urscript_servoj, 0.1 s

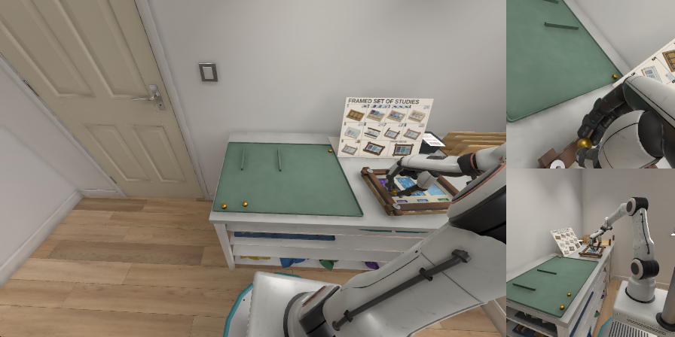R joints 51 16 93 13 87 -124, 493 -315 97, -1 1 -100, 81 59 -1, 12, tips 21 48 177, 34 81 178, 9 83 179, -14 61 80, -31 59 72. Torso joints 340. Base. Camera 21 167 609, 70 10 -71, 15 -99 0
servoj([0.8817, 0.2798, 1.6315, 0.2303, 1.5184, -2.1680])
rq_move(232)
set_thumb([0.021, 0.048, 0.177])
set_index([0.034, 0.081, 0.178])
set_middle([0.009, 0.083, 0.179])
set_ring([-0.014, 0.061, 0.080])
set_little([-0.031, 0.059, 0.072])
set_torso([0.340])
set_base([0.000, 0.000, 0.0000])

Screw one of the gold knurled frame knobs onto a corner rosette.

servoj([0.8593, 0.2983, 1.6243, 0.2527, 1.4851, -2.1498])
rq_move(255)
set_thumb([0.022, 0.060, 0.174])
set_index([0.033, 0.077, 0.177])
set_middle([0.009, 0.077, 0.176])
set_ring([-0.014, 0.061, 0.079])
set_little([-0.030, 0.059, 0.073])
set_base([0.000, 0.000, 0.0001])
